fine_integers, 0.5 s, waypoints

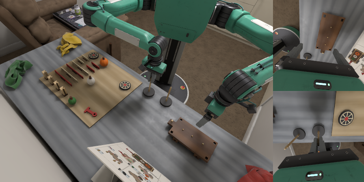R 547 -40 114, 0 1 -100, -21 -98 -1, 7. L 692 235 161, -2 -11 -99, 94 -34 1, 110. Camera 1125 46 724, -61 -17 -78, -34 94 6
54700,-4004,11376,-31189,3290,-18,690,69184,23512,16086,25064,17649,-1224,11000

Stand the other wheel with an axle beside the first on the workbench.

54649,-4119,10530,-31172,3292,-21,0,69193,23508,16084,25068,17652,-1218,11000
